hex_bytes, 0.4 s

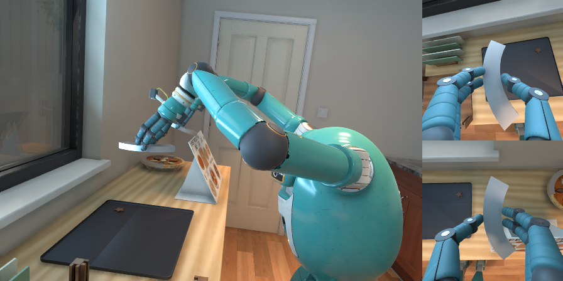R -122 162 1268, -50 87 5, 6 -3 100, 31, tips 0 -24 145, 12 24 146, -12 24 146. L -161 160 792, -56 83 0, 23 15 96, 27, tips 0 22 145, 12 -21 146, -12 -23 146. Base. Camera 496, 2 17 99, 99 -10 0

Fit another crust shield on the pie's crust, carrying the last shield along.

800800800800800800DFA800800800800800800800800800800800800800800800E708008008008008008008008008007EE78A812
